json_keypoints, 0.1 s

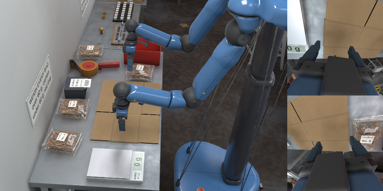R 541 -171 960, 0 24 -97, 1 -97 -24, 94. L 539 236 927, 0 -21 -98, 1 -98 21, 94. Base. Camera 389 1457 2112, 4 -76 -64, -100 -6 2
{"right": {"points": [540.9, -199.5, 1076.3, 540.4, -115.3, 973.5, 541.3, -226.0, 946.1]}, "left": {"points": [538.4, 261.4, 1044.8, 539.2, 180.6, 939.3, 538.2, 292.0, 915.5]}, "base": [0.0, 0.0, 0.000]}

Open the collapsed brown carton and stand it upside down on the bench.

{"right": {"points": [541.8, -200.8, 1073.4, 541.2, -116.5, 970.7, 542.1, -227.1, 943.2]}, "left": {"points": [539.3, 260.1, 1042.5, 540.0, 179.5, 936.9, 539.0, 291.0, 913.3]}, "base": [0.0, 0.1, 0.000]}
